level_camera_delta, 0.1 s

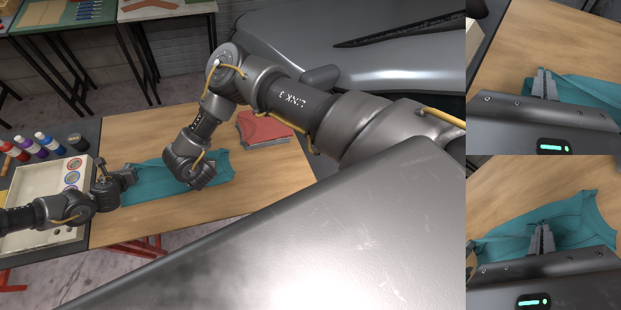R -130 680 367, -20 78 60, 98 18 8, 3. L -403 714 358, -17 63 76, 98 0 22, 3. Base. Head -25 60. Camera 754, 0 87 50, 100 0 0

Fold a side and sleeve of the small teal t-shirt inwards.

R498478512505491491497 L499493504502500500497
